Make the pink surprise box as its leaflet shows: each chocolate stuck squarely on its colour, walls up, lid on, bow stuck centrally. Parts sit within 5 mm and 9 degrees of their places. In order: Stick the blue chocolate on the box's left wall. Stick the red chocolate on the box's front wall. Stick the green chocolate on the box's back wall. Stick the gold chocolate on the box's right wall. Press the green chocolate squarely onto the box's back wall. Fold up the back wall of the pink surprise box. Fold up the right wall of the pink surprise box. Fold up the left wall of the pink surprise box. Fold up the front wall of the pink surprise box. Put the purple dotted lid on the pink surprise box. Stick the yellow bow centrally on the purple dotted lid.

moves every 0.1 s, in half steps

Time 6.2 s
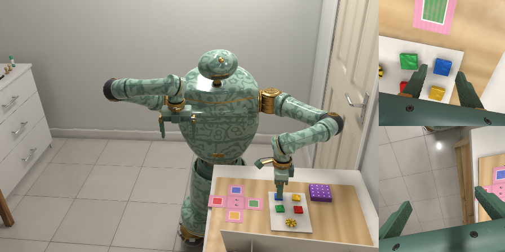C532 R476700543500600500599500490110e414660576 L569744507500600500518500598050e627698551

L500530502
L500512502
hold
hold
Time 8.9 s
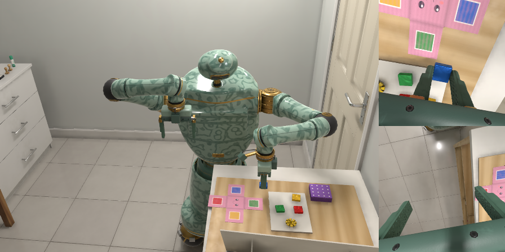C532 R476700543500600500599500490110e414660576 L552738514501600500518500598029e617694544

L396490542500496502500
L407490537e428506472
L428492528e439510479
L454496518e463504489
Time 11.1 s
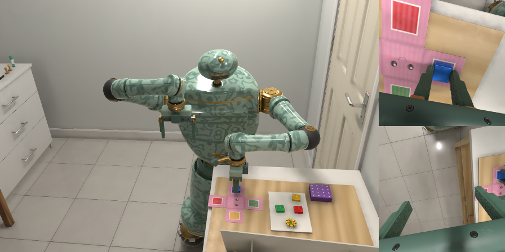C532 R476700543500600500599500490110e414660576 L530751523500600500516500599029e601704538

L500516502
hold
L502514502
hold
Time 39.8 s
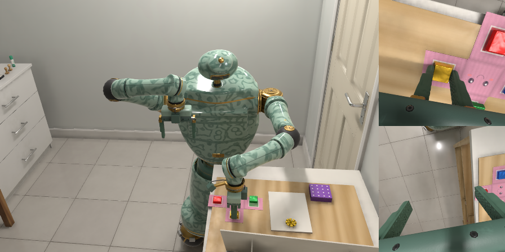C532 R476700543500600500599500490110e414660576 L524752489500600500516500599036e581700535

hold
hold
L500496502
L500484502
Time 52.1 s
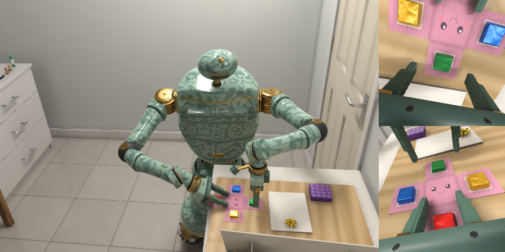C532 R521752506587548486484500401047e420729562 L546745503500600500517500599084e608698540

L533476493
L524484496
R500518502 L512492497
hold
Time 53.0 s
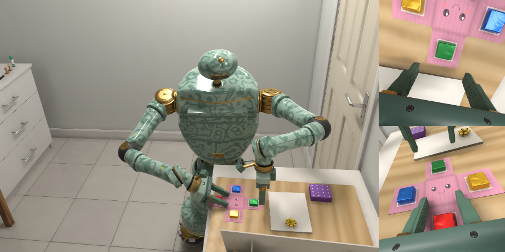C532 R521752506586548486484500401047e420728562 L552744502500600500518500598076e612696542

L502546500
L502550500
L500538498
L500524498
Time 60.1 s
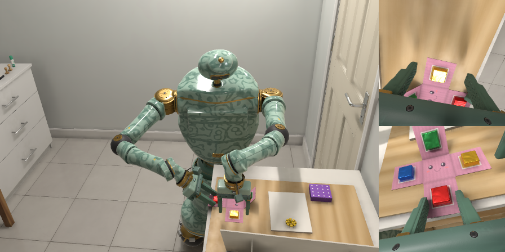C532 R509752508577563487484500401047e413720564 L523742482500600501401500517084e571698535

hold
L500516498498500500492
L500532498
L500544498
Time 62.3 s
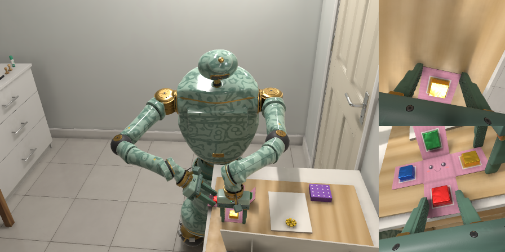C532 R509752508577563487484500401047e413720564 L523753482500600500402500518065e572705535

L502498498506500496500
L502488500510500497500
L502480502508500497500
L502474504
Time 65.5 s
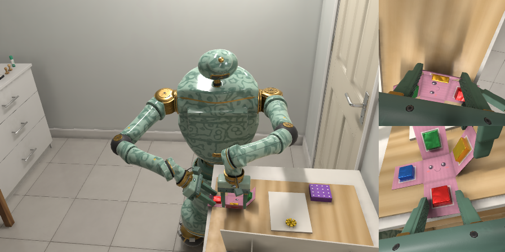C532 R509752508577563487484500401047e413720564 L524741489500600500402500517065e579697535

hold
hold
L500504496
hold
hold
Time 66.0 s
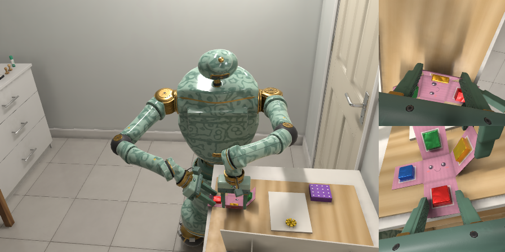C532 R509752508577563487484500401047e413720564 L524741488500600500402500517065e579697535

hold
L500502498498500500519
hold
hold
L500500500
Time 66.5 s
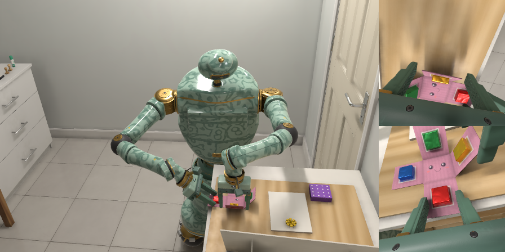C532 R509752508577563487484500401047e413720564 L524742488500600499402500517084e579697535

L502488504
L501468508
L506460529
L511468561
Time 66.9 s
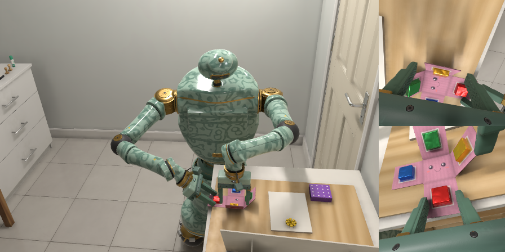C532 R509752508577563487484500401047e413720564 L524736491500600499401501517084e581694535

L517482586e560506501
L518492598e560516503
L518500600e552518504
L518502602e544518505
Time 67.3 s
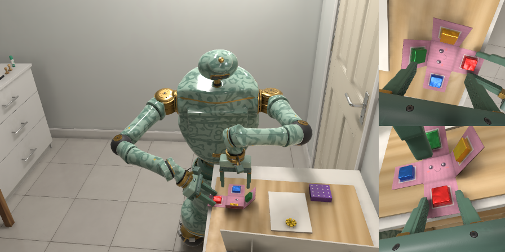C532 R509752508577563487484500401047e413720564 L528734510500600498401501517084e594697536

L518508600
L519518594
L514534573
L507544541
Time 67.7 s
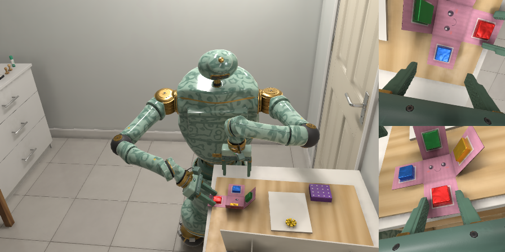C532 R509752508577563487484500401047e413720564 L531737529500600498401501517084e601702537

L503538516
L502522504
L500506502
L498500500502500500500
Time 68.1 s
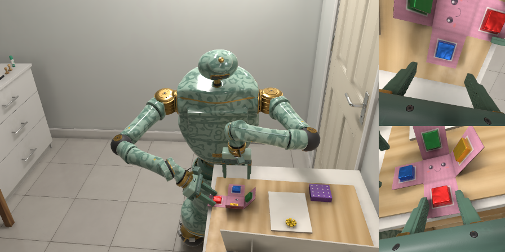C532 R509752508577563487484500401047e413720564 L532742531501600499401501517084e602706538

hold
hold
hold
L502516498500500500492
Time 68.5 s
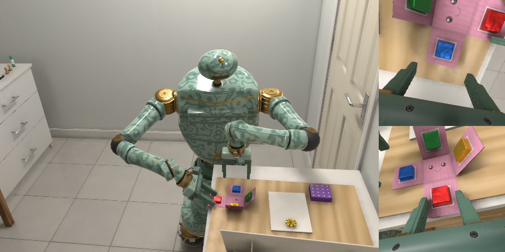C532 R509752508577563487484500401047e413720564 L531742531500600500401501517084e601706538

L502532498500502500500
L502544498
L502546498
L502536498
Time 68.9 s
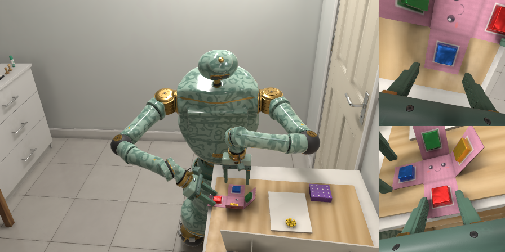C532 R509752508577563487484500401047e413720564 L532750530500600500402501518076e602710538

L500524500
L500514500
L500512500
hold
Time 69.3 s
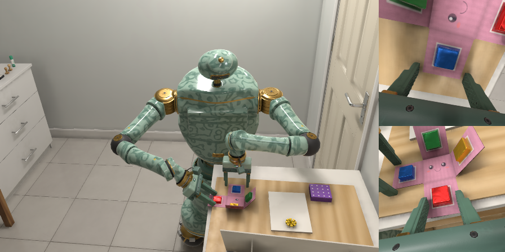C532 R509752508577563487484500401047e413720564 L532753530500600499402500518075e603713539

hold
L500506498
L500504498500500496493
hold
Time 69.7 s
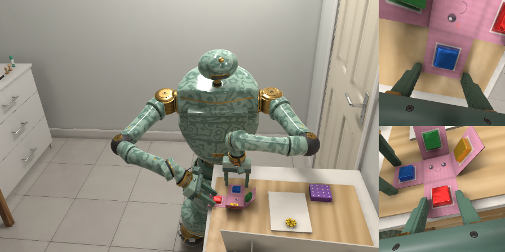C532 R509752508577563487484500401047e413720564 L532753530500600500402500518070e603712539

hold
L502504498
L502504500500500498492
hold
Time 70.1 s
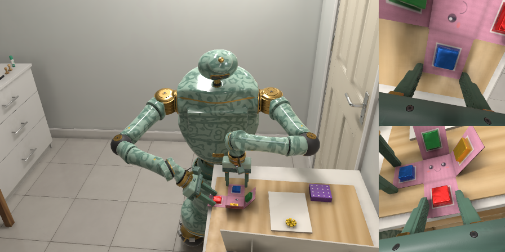C532 R509752508577563487484500401047e413720564 L532753530501600500402501518064e602712539

L500502500
L500496500494500500500
L500488498490500501500
L500480496490500501500
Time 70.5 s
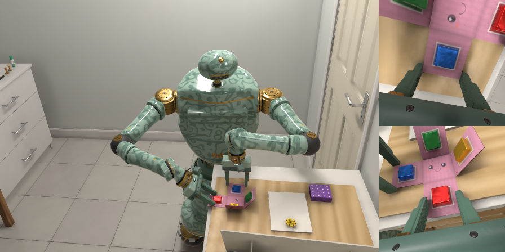C532 R509752508577563487484500401047e413720564 L532751530500600495402501518065e603711539

L500476494494500502500
L499470490
L497466484502500500500e490482497
L496464476506500498500
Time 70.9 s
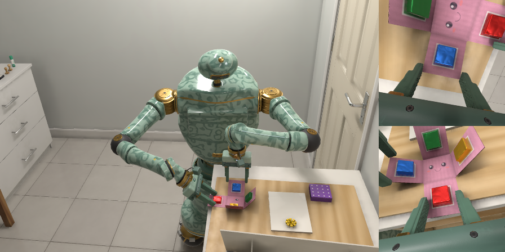C532 R509752508577563487484500401047e413720564 L532745528500600495402501519065e602708538

L494466471508498499500
L493470463506498498500
L491474457
L490482451
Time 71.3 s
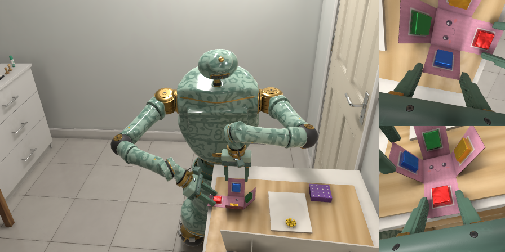C532 R509752508577563487484500401047e414720564 L530739522501600500402501518065e599701537

L488490447496500502500
L488502443490500503500
L488510443482500503500
L490520447478500504500
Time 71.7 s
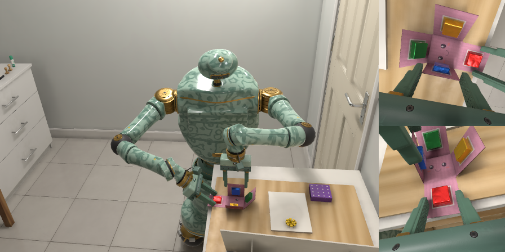C532 R509752508577563487484500401047e414720564 L528737510500600491402502518065e596699536

L490528449476500504500
L492536455477500506500
L493538463477498506500e510522501
L496530478478498504500e514512503
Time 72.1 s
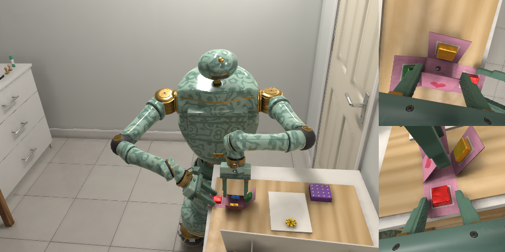C532 R509752508577563487484500401047e413720564 L526743501496597474402500518065e597703536

L499518492478500502500e516502503
L503494514474500504500e528484506
L507476535469500506500e537464509
L510472553469502506500e537454511
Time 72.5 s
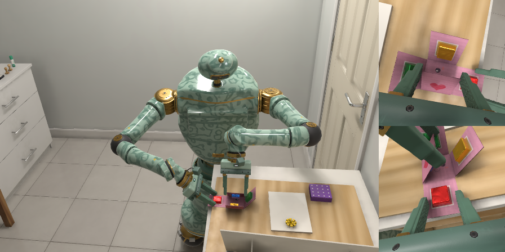C532 R509752508577563487484500401047e413720564 L527740504493589454401501516065e602700538

L511480563471502506500e531450512
L511494567473502506500e523450512
L511506567473502506500e509450511
L511518563476502504500e496458506
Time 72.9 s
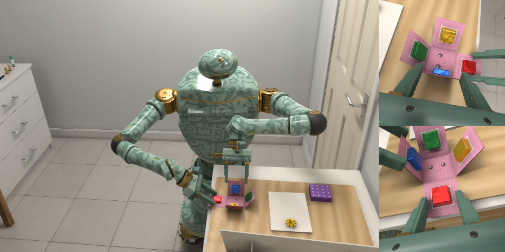C532 R509752508577563487484500401047e413720564 L530738518490576436401501516065e607689540

L510524553480502504500e486460503
L506520531488502501500e482470501
hold
hold
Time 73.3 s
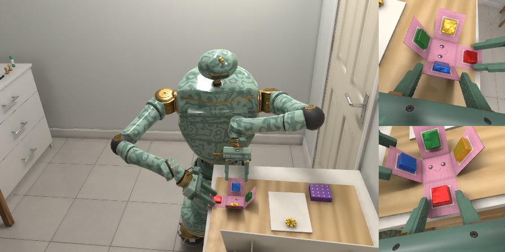C532 R509752508577563487484500401047e413720564 L530741523489570430401501517065e604683541

hold
R500508502502500506503
R500496502503500514519
R498490502506500529500
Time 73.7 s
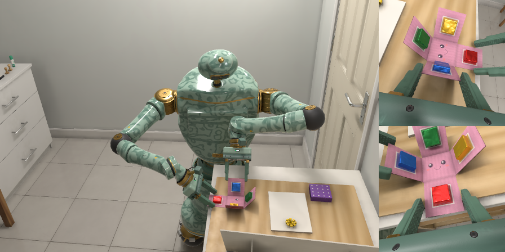C532 R508752508572568488484500401066e414718563 L530741523488571430401501517065e604683541

R494484504509500543509
R490490505510502549500
R490498505510502551506
R490504505510502553500
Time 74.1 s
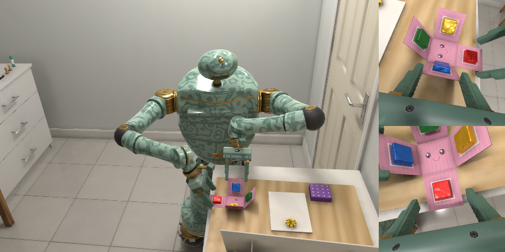C532 R506750509545589493483500401081e421703556 L530741523488571430401501517065e604683541

R488504503510502553503
R488506503510500553500
R490506503510500549500
R492504503509500541500
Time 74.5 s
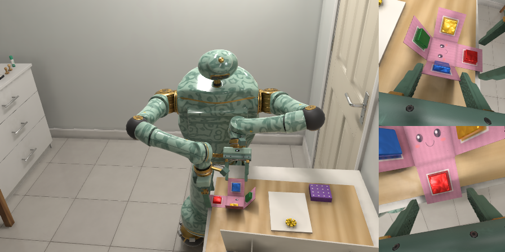C532 R504751509511599498482500402084e436690551 L530741523488571430401501517065e604683541

R494504504506500531500
R496502504503500516500
R500500502
hold
hold
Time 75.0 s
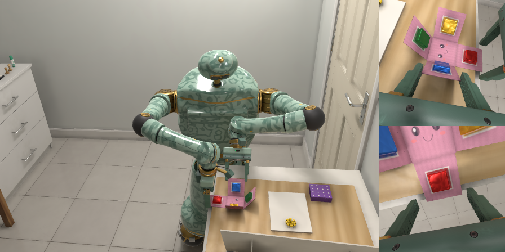C532 R503752509500600500482500402084e443687549 L530741523488571430401501517065e604683541

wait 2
R500502500
hold
R502502502
hold
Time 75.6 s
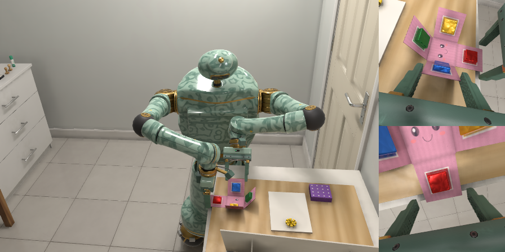C532 R503752509500600500482500402084e443687549 L530741523488571430401501517065e604683541

hold
R500506498500500502492
R500514496500498502500
R500514496
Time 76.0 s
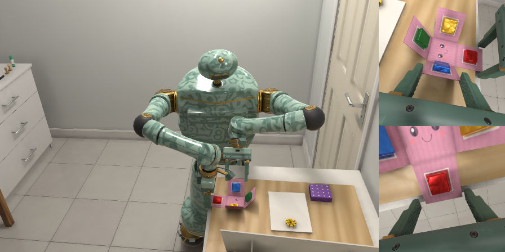C532 R504754509499600500482500402076e444688549 L530741523488571430401501517065e604683541

R500508498
R500504500
hold
hold
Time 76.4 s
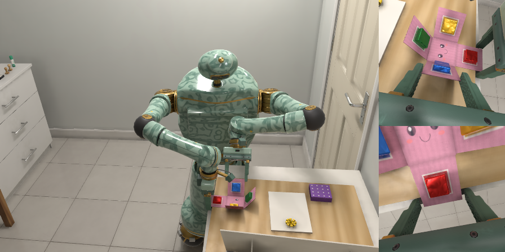C532 R503755509500600500483500401076e444689549 L530741523488571430401501517065e604683541

hold
hold
hold
R500496500
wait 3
R500500502500500500492
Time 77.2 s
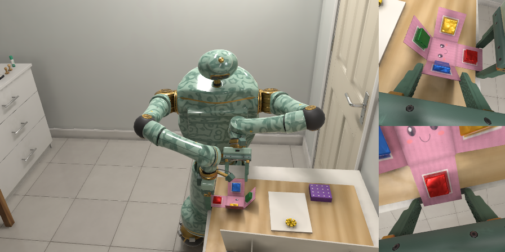C532 R503755509500600500483500401076e444688549 L530741523488571430401501517065e604683541

hold
hold
hold
R500498500500500500492
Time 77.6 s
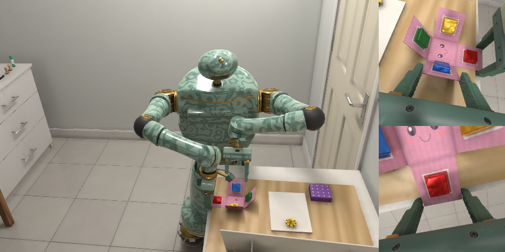C532 R503755509500600500483500401068e444688549 L530741523488571430401501517065e604683541

hold
hold
hold
R500496502498500496500
R502488502499500490500
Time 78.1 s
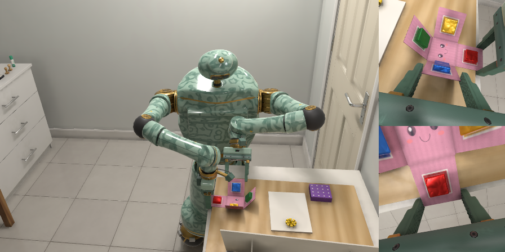C532 R503755509500600500483500401065e444688549 L530741523488571430401501517065e604683541

R502480500499500488500
R504476500499500492500
R508472501
R512466499500500500500
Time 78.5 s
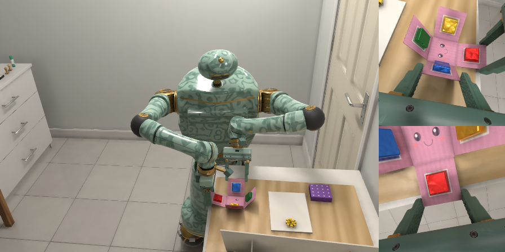C532 R504749508506600499483500401065e441687550 L530741523489571430401501517065e604683541

R518464497502500504500
R524464496502500506500
R530464496 L500498502
R534468497
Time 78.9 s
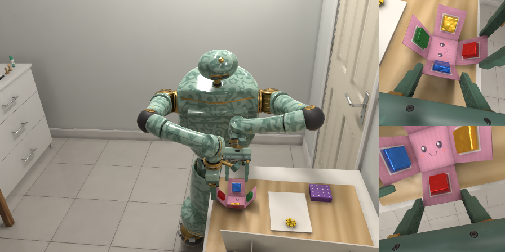C532 R509743508502600500482500402065e448682549 L531741523490571430401501516065e603683540

R539476495498498494500
R541482493497498486500
R545488492496498478500
R547496492494498471500
